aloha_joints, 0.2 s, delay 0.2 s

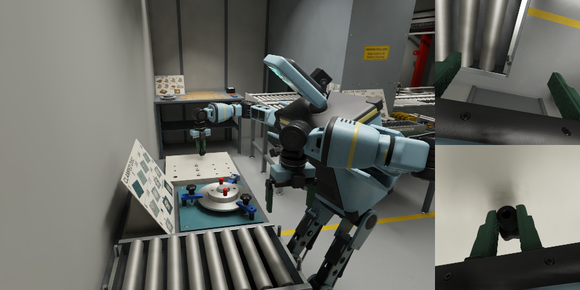R joints 136 92 -111 94 91 -90 -89, 386 -595 59, 0 3 -100, -100 -2 0, 23. L joints 150 55 -110 113 -68 92 -49, 438 279 199, 0 0 -100, -97 23 0, 110. Torso joints 427. Base. Camera 886 806 622, -37 -86 -34, -92 40 -1
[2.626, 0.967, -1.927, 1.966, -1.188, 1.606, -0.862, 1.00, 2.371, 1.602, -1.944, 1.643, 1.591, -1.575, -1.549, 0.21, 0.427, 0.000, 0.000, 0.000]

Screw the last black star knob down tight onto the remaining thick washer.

[2.626, 0.967, -1.927, 1.966, -1.188, 1.606, -0.862, 1.00, 2.318, 1.578, -1.960, 1.419, 1.886, -1.570, -1.764, 0.09, 0.427, 0.000, 0.000, 0.000]
